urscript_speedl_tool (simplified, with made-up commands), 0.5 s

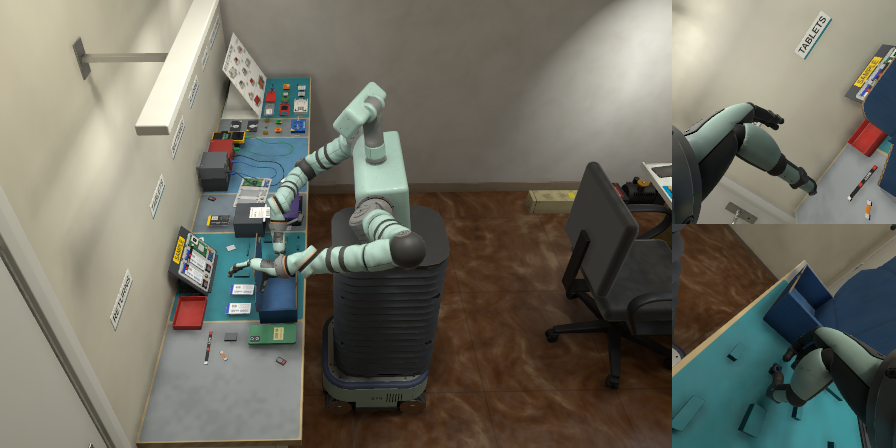R -198 1437 1425, 0 100 0, -8 0 -100, 11, tips 14 23 90, 15 56 91, 5 37 62. L -253 1175 1083, -56 83 -6, 82 55 -16, 81, tips 13 10 103, 18 -89 104, 3 -89 105. Base. Camera 1450, 0 66 75, 100 0 0

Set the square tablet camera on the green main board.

right: speedl(in_tool([0.000, 0.000, 0.006, 0.00, 0.00, 0.00]), a=5)
right: rq_move(241)
right: set_thumb([0.000, 0.010, 0.000])
right: set_index([0.000, -0.008, 0.000])
right: set_middle([0.000, 0.000, 0.000])
left: speedl(in_tool([0.000, 0.000, 0.000, 0.00, 0.00, 0.00]), a=5)
left: rq_move(0)
left: set_thumb([0.000, 0.000, 0.000])
left: set_index([0.000, 0.000, 0.000])
left: set_middle([0.000, 0.000, 0.000])
set_base([0.000, 0.000, 0.000])
